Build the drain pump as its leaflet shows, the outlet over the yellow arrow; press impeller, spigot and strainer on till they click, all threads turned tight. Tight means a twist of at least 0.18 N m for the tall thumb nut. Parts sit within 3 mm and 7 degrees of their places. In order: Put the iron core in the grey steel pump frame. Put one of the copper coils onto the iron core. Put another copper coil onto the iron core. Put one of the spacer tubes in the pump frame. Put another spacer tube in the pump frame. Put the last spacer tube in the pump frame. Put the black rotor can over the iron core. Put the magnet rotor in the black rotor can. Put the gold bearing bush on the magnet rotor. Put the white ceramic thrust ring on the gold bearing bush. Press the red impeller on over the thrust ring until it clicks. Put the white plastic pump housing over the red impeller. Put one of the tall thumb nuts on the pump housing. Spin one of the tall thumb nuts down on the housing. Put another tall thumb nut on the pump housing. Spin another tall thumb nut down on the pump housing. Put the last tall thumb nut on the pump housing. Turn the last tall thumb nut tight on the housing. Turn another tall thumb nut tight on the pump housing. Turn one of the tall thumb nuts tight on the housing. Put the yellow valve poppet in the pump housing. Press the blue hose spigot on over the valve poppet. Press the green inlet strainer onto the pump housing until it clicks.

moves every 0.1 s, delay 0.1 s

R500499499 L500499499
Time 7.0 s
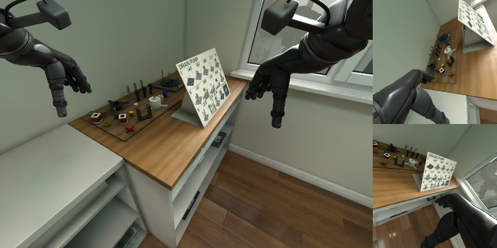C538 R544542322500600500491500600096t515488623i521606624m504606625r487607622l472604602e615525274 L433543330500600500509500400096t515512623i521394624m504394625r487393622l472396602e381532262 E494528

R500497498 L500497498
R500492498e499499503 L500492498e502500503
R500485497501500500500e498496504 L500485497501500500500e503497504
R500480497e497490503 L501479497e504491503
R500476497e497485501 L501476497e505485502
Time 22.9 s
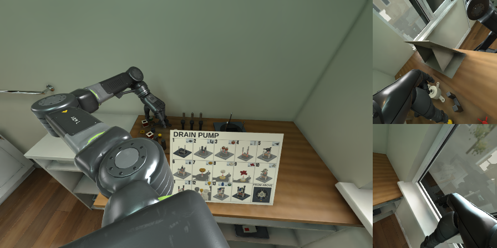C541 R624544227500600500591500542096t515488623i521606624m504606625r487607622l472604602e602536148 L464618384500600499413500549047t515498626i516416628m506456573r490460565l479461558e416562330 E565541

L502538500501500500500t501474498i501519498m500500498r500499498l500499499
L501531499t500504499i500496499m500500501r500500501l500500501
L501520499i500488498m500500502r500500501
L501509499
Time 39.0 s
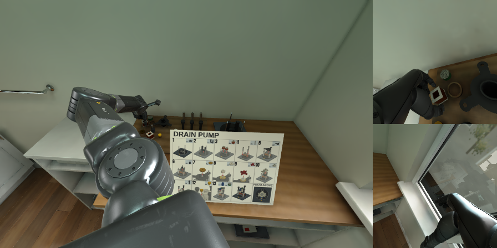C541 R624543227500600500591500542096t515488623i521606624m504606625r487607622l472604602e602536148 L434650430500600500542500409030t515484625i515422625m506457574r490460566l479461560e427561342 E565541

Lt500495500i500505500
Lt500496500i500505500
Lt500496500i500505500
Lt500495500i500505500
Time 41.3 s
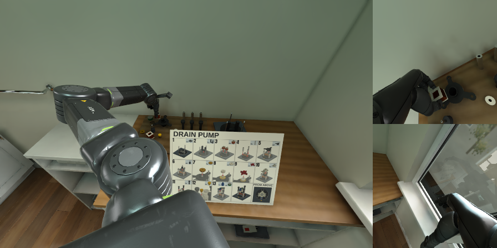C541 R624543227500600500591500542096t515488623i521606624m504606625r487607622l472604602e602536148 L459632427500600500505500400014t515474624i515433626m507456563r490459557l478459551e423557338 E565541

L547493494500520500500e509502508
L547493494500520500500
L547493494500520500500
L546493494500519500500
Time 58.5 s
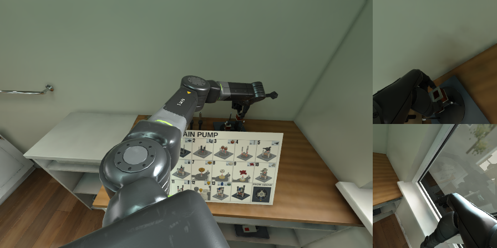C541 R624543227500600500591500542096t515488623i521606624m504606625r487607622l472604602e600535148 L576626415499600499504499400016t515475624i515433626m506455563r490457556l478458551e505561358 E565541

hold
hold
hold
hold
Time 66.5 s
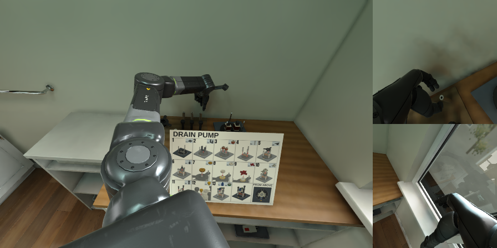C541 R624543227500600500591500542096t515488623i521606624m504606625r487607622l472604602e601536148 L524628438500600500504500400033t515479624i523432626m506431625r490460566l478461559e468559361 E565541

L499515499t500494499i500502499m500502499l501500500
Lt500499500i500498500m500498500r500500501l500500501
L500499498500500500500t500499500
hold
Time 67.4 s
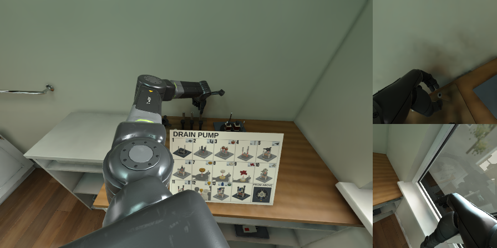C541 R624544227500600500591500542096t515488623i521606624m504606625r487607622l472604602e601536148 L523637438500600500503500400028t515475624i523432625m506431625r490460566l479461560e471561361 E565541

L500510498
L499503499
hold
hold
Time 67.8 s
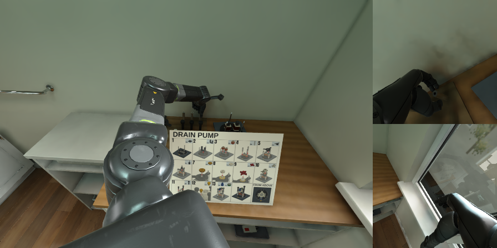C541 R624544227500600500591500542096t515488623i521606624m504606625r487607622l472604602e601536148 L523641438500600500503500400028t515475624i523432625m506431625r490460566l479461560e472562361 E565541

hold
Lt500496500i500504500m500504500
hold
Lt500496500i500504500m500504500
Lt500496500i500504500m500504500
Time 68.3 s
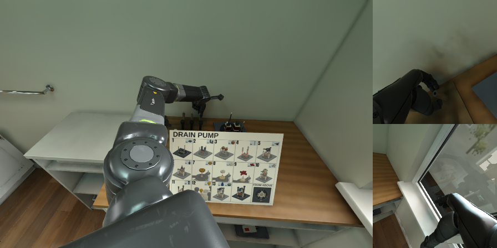C541 R624544227500600500591500542096t515488623i521606624m504606625r487607622l472604602e601536148 L523641438500600500503500400022t515472624i523435625m506435625r490460566l479461560e472562361 E565541

Li500504500m500504500
Lt500497500i500505500m500504500
Lt500497500i500505500m500504500
Lt500496500i500505500m500504500
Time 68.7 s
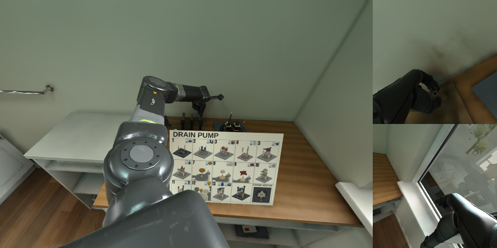C541 R624544227500600500591500542096t515488623i521606624m504606625r487607622l472604602e601536148 L523641438500600500503500400014t515468624i523439625m506439625r490460566l479461560e472562361 E565541

Li500505500m500504500
Lt500501500i500499500m500505500
Lt500499500i500502500m500501500
Lt501490497i499505498m500502498r500500499l500500499
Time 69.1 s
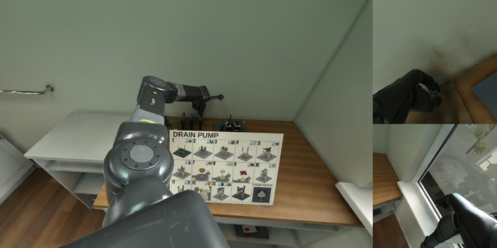C541 R624544227500600500591500542096t515488623i521606624m504606625r487607622l472604602e601536148 L523641438500600500503500400011t515468625i524442626m506443626r490460566l479461560e472562361 E565541

Lt501484495i499509497m500504497r500500497l501500497
Lt501484495
Li498508497m499505498r500500497
Lt503486496m499506498r500500497l501500497
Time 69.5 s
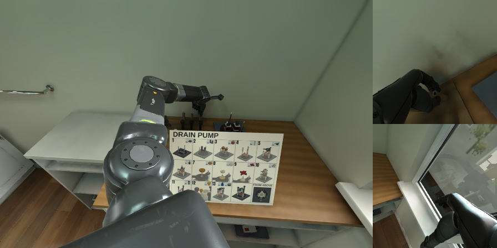C541 R624544227500600500591500542096t515488623i521606624m504606625r487607622l472604602e601536148 L523641438500600500503500400007t514465624i525443626m507443624r490460564l479461557e472562361 E565541

L500489499t503487496
L500474499i498509497r500500497
L508462497501501500500t503486495r500500497l500500498
L521459493501503500500l500500498
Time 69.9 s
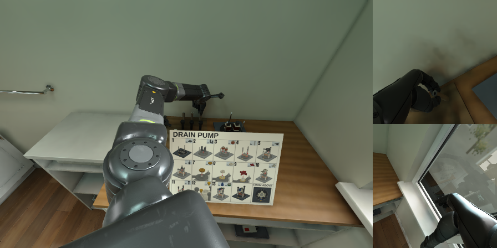C541 R624544227500600500591500542096t515488623i521606624m504606625r487607622l472604602e601536148 L523637438500600500503500400006t514465624i524443626m506444625r490460561l479461555e470561361 E565541

L535462490501504500500t503484494i498510496m500506497r500499497
L543469490501505500500l500499499
L548473489501505500500l500499499
L549475489501505500500t503484494i497510496r499499499
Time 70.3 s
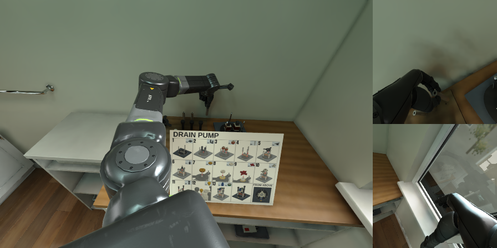C541 R624544227500600500591500542096t515488623i521606624m504606625r487607622l472604602e601536148 L537622435500600502498502400006t515464624i525443626m506444625r491459557l479460552e476558362 E565541

L549474488501505500500m499507497l500499499e533492501
L548474488502506500500
L546474489502505500500i498511496r500499499l500499499
L543477489501505500500t504483494
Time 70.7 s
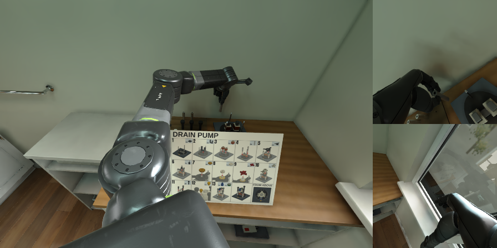C541 R624544227500600500591500542096t515488623i521606624m504606625r487607622l472604602e601536148 L554613431500600503491503400006t515464624i524443626m505444625r490459557l478459551e485556362 E565541

L533487491501504499500r500498499
L519503494
L507512497t503482494i496512495
L501508499501500500500
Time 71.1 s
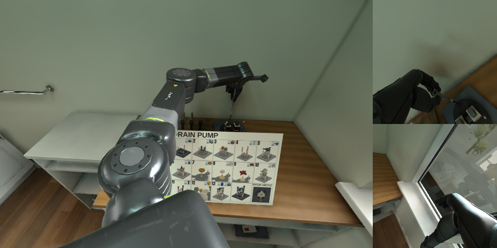C541 R624544227500600500591500542096t515488623i521606624m504606625r487607622l472604602e600536148 L568610429501600504486504401005t515464624i525443626m505445624r490457556l478459551e496556361 E565541

hold
hold
hold
hold
hold
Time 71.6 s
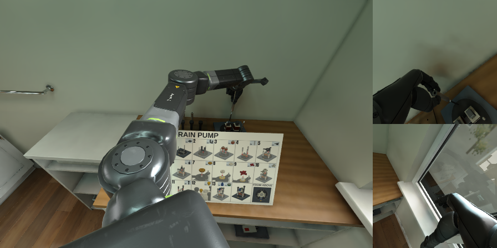C541 R624544227500600500591500542096t515488623i521606624m504606625r487607622l472604602e601536148 L568611429501600505486505401005t515464624i523443626m505445625r490457556l478459551e496556361 E565541

L499500498
L499502498
L499503498
L499503498
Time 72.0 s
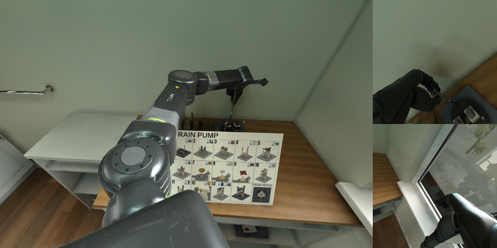C541 R624544227500600500591500542096t515488623i521606624m504606625r487607622l472604602e601536148 L568612428501600505486505401005t515464624i523443626m505445625r490457556l478459551e496557361 E565541

L500503498
L500503498
L500502499
L499502499
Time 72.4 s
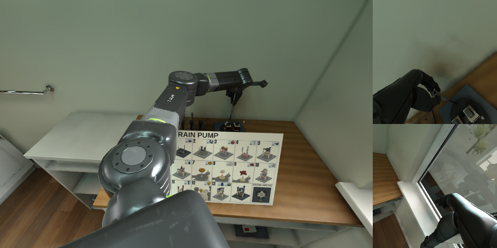C541 R624544227500600500591500542096t515488623i521606624m504606625r487607622l472604602e601536148 L568614428501600505486505401005t515464624i523443626m505445625r490457556l478459551e496557361 E565541

L499502499
hold
hold
hold
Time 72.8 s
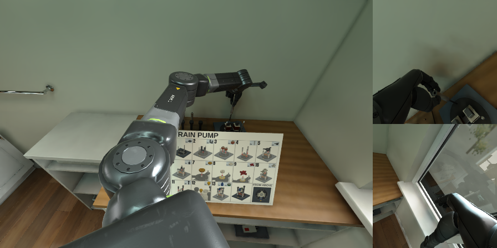C541 R624544227500600500591500542096t515488623i521606624m504606625r487607622l472604602e601536148 L568615428501600505486505401005t515464624i523443626m505445625r490457556l478459551e496558361 E565541

L500519498
L500539498e509515498
L499548498499500500500e510516496
L499539499
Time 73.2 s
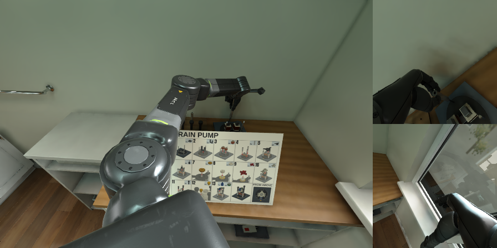C541 R624544227500600500591500542096t515488623i521606624m504606625r487607622l472604602e601536148 L569627428501600504486504401005t515464624i523443626m505445625r490457556l478459551e499562360 E565541

L499529499
L499520499
L499512498
L499507498
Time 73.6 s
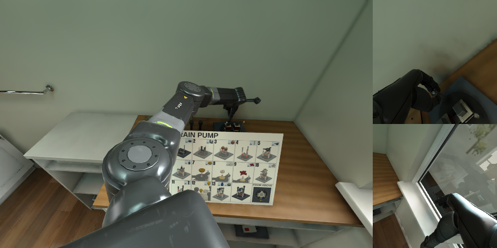C541 R624544227500600500591500542096t515488623i521606624m504606625r487607622l472604602e601536148 L568637428501600504486504401005t515464624i523443626m505445625r490457556l478459551e501566359 E565541

L499503499
L500501499
Lt502483493i498514494m501506497
hold
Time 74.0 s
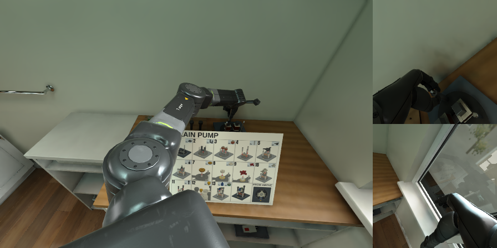C541 R624544227500600500591500542096t515488623i521606624m504606625r487607622l472604602e601536149 L569638428501600504486504401005t515464624i524443626m505445624r490457556l478459551e502567359 E565541

hold
L500499499
hold
hold
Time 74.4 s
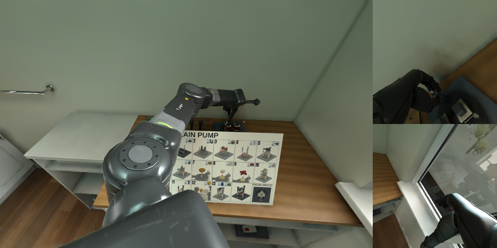C541 R624544227500600500591500542096t515488623i521606624m504606625r487607622l472604602e601536148 L568638429501600504486504401005t514465624i525444625m506445624r490457556l478459551e502567359 E565541

hold
L499498499
hold
hold
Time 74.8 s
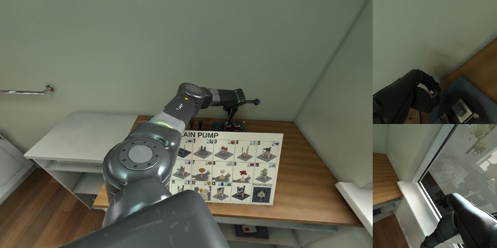C541 R624544227500600500591500542096t515488623i521606624m504606625r487607622l472604602e601536148 L568638428501600504486504401005t514464624i525444625m507444624r490457556l478459551e502567359 E565541

Lt504482494i496512495m499506497
Lt503487496i497509497m500504498
Lt501496499i499503499m500501499
Lt500501500i501500500m500499500
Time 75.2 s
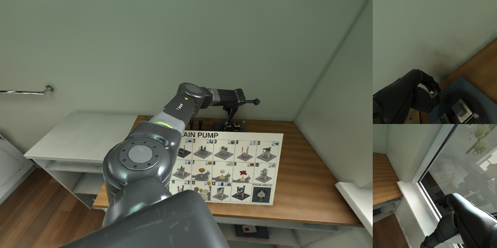C541 R624544227500600500591500542096t515488623i521606624m504606625r487607622l472604602e601536148 L568638428501600504486504401006t514465624i524444625m506444625r490457556l478459551e502567359 E565541

Lt500501500i500499500m500499500
Lt500502499i500498499m500498500
Lt500502500m500497500
Lt500506500i500492500m500492500r500501502l500501501
Lt500509500i499489500m500489500r500502504l500501503
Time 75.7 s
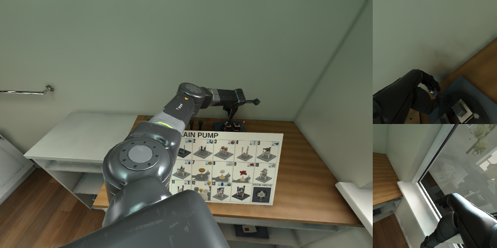C541 R624544227500600500591500542096t515488623i521606624m504606625r487607622l472604602e601536148 L568638428501600504486504401012t514468624i525441625m506441625r490457556l478459551e502567359 E565541

Lt501507501i499491501m500492501r500503505l501502506
Li499496500r500501506
L499495499
L497482499r500499503l500500502
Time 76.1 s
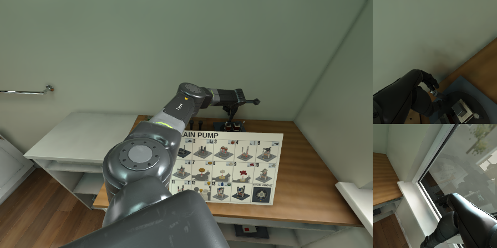C541 R624544227500600500591500542096t515488623i521606624m504606625r487607622l472604602e601536148 L568638428501600504486504401029t515476625i524431625m506432625r490459563l479461557e502567359 E565541

L490470499500497500500r500500502l500500502
L472473503500491500500r500500502
L455485506499484500500l500500502
L444494509499481500500r500501501
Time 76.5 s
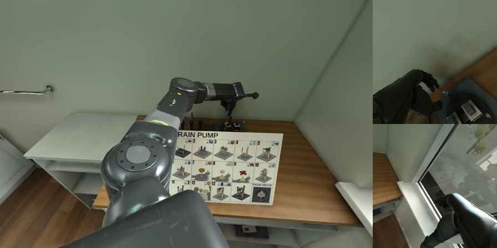C541 R624544227500600500591500542096t515488623i521606624m504606625r487607622l472604602e601536148 L559629430501600504497504400029t515476625i524431625m506432625r490459565l478461559e492562361 E565541

L443496509499480499500m500499500r500501501
L442496510499480500500
L443496509498481500500e473492501
L443496509498481500500e476493501
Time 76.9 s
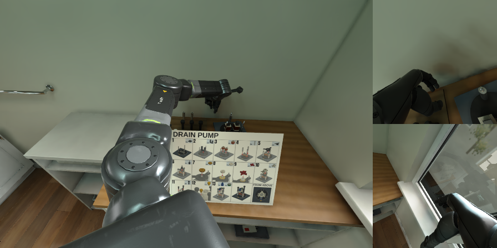C541 R624544227500600500591500542096t515488623i521606624m504606625r487607622l472604602e601536148 L536628434500600502524502403030t515476625i524431625m506431626r490460566l478461560e480560362 E565541

L443496509498481500500
L444496509499481500500
L449498508499483500500
L464507505499488500500
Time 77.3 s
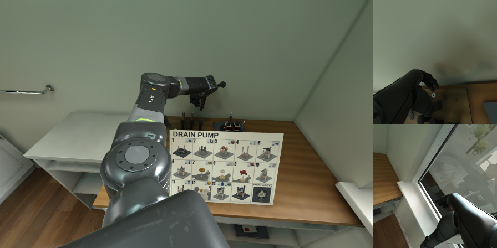C541 R624544227500600500591500542096t515488623i521606624m504606625r487607622l472604602e601536148 L515627438501600501547500412030t515476625i524431625m506431626r490460566l478461560e471559362 E565541

L480515502499493501500
L494512500
hold
hold
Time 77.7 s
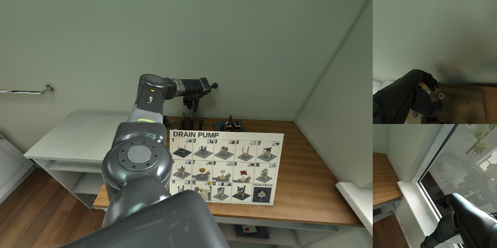C541 R624544227500600500591500542096t515488623i521606624m504606625r487607622l472604602e601536148 L510632439500600500553500415030t515476625i524431625m506431626r490460566l478461560e471560361 E565541

hold
L499500499
L499508499
L499517499
L500520498
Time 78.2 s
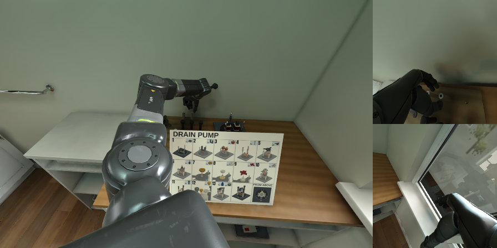C541 R624544227500600500591500542096t515488623i521606624m504606625r487607622l472604602e601536148 L510634439500600500553500415030t515476625i524431625m506431626r490460566l478461560e472561362 E565541

L500517498
L500510498
L499503499
hold
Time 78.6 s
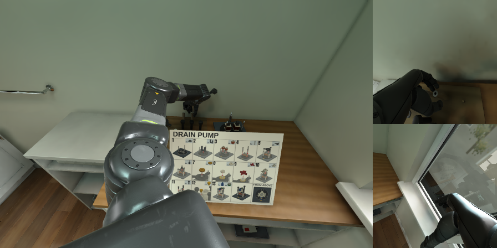C541 R624544227500600500591500542096t515488623i521606624m504606625r487607622l472604602e601536148 L510640439500600500553500415030t515476625i524431625m506431626r490460566l478461560e474563361 E565541

hold
hold
Lt500494500i500504500m500505500
hold
Lt500494500i500504500m500506500
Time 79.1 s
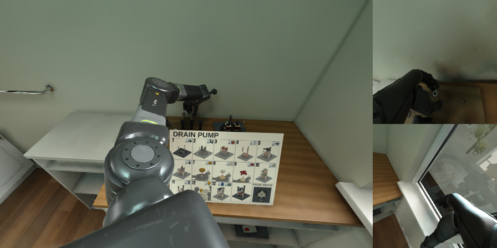C541 R624544227500600500591500542096t515488623i521606624m504606625r487607622l472604602e601536148 L510641439500600500553500415025t515473625i524433625m506433626r490460566l478461560e474563362 E565541

Lt500495500i500504500m500506500
Lt500495500i500504500m500506500
Lt500495500i500504500m500506500
Lt500495499i500505500m500506499
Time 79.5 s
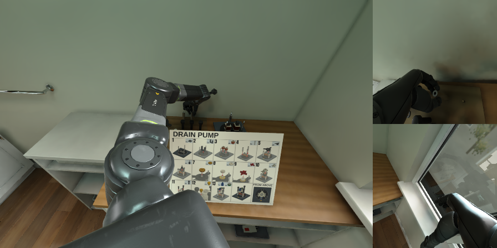C541 R624544227500600500591500542096t515488623i521606624m504606625r487607622l472604602e601536148 L510641439500600500553500415011t515466625i524439625m506441626r490460566l478461560e474563362 E565541

Li500505500m500506499
Lt500498499i499500500m500501499
Lt500490497i499502499m500503498r500500499l501500499
Lt501482494i498506497m499506496r500500497l501500497
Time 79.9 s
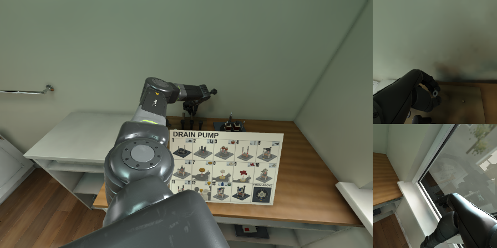C541 R624544227500600500591500542096t515488623i521606624m504606625r487607622l472604602e601536148 L510641439500600500553500415009t515465624i524440626m506443625r490460566l478461560e474563362 E565541

Lt502479492i498510496m499510495
Lr500500497l501500497
Lt501482493r500500497l501500497
L500489498t500488496i499507498m500506497
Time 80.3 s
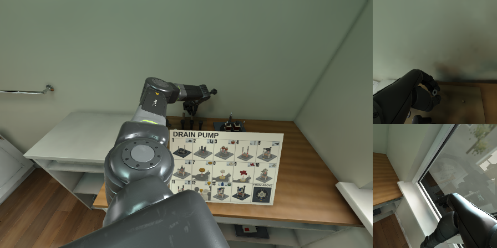C541 R624544227500600500591500542096t515488623i521606624m504606625r487607622l472604602e601536148 L510641439500600500553500415006t516463624i523440625m506444625r490460563l479461556e474563361 E565541

L500474498501500500500r500500497l500500498
L507462494r500500497l500500498
L519461486l500500498
L531466478501500500500t500487495i499508497m500507497r500499498l500499498
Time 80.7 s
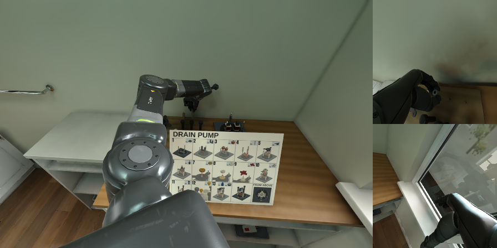C541 R624544227500600500591500542096t515488623i521606624m504606625r487607622l472604602e601536148 L513629437500600501553501415006t516463624i524440625m506443625r490460559l479461553e471560361 E565541

L538472474t500485495i498509497m500508497e512491503
L542477471501500501500t500483494l500499499
L543478471t500482493i498509497m499509496r499499499l500499499
L543480470t500484494m499508496
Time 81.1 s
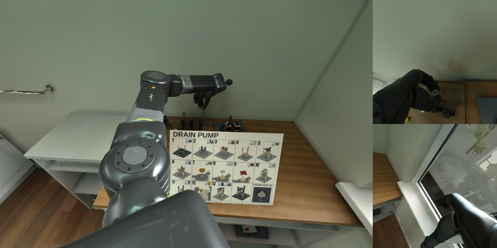C541 R624544227500600500591500542096t515488623i521606624m504606625r487607622l472604602e601536148 L526621428499600502553502415006t516463624i524440625m507443625r490459558l479460552e474557362 E565541

L542479471t499486495i499508497r500499499l500499499
L542479470501500500500t499488496i499507497m500506497r500499499
L542478470501500501500r500498499
L541479471
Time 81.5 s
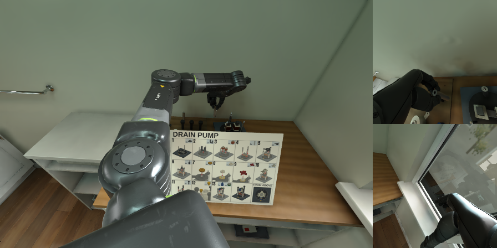C541 R624544227500600500591500542096t515488623i521606624m504606625r487607622l472604602e601536148 L545612415499600503553504415006t515463624i524441625m506443625r490458556l478458551e486556362 E565541

L538481473i499506498e531493497
L529491479501500500500e525495497
L516504487
L505512494
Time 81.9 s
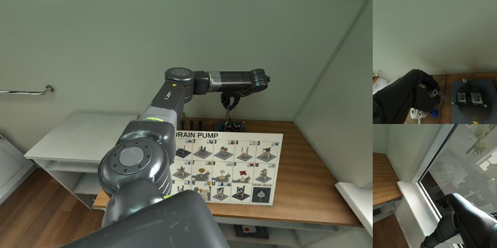C541 R624544227500600500591500542096t515488623i521606624m504606625r487607622l472604602e600536148 L557609407498600504553505415006t515463624i524441625m506443625r490457556l478458551e495555361 E565541

L500508498
L500502499500500500500
hold
L499498499
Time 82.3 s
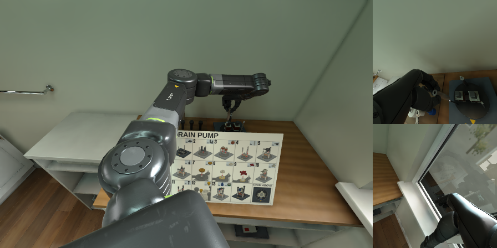C541 R624544227500600500591500542096t515488623i521606624m504606625r487607622l472604602e601536148 L558611407498600504553505415006t515463624i524441625m506443625r490457556l478458551e496556361 E565541

L499498499500500501500
L500500498498500503500
L501503497497500504500
L501502497497500503500
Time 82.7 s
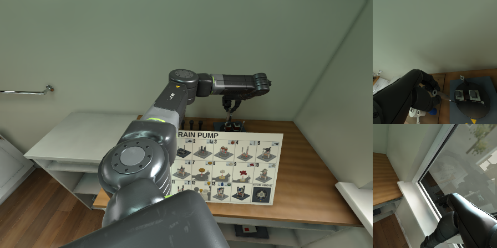C541 R624544227500600500591500542096t515488623i521606624m504606625r487607622l472604602e601536148 L558612407495600502553504415006t515463624i524441625m506443625r490457556l478458551e498556361 E565541

hold
hold
hold
L499499499
L499500499
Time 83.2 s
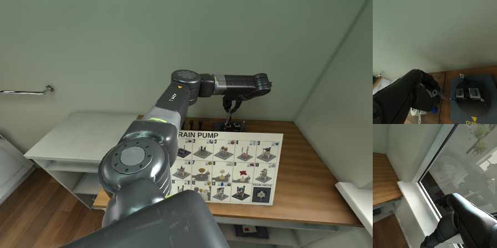C541 R624544227500600500591500542096t515488623i521606624m504606625r487607622l472604602e601536148 L558612406494600501553504415006t515463624i524441625m506443625r490457556l478458551e499556360 E565541

L499501500500500498500
L499502499
L499503499
L499504499
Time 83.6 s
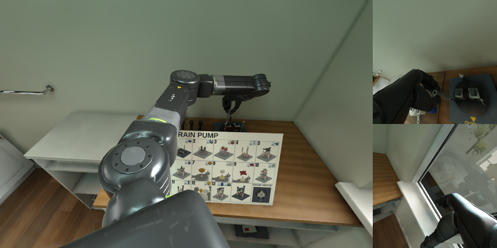C541 R624544227500600500591500542096t515488623i521606624m504606625r487607622l472604602e601536148 L558614406495600501553503415006t515463624i524441625m506443625r490457556l478458551e498556361 E565541

L499504499
hold
hold
hold
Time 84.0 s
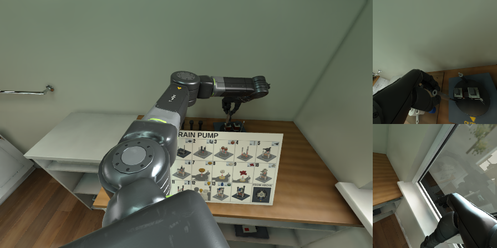C541 R624544227500600500591500542096t515488623i521606624m504606625r487607622l472604602e601536148 L557615406495600501553503415006t515463624i524441625m506443625r490457556l478458551e498557360 E565541

L500519499
L500540499
L499548499
L500539499t500486495i498507498m499508497e509514497
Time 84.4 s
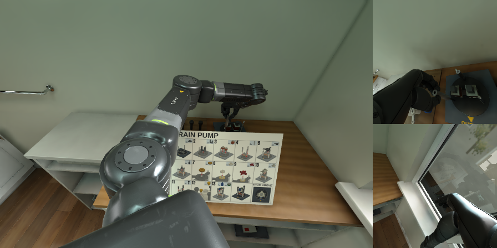C541 R624544227500600500591500542096t515488623i521606624m504606625r487607622l472604602e601536148 L558628407495600500553503415006t515463624i524441625m506443625r490457556l478458551e500562360 E565541

L499528499t500484494i498508497m499509496
L499520498t501482493i498509497
L499513498m500509495
L500508499
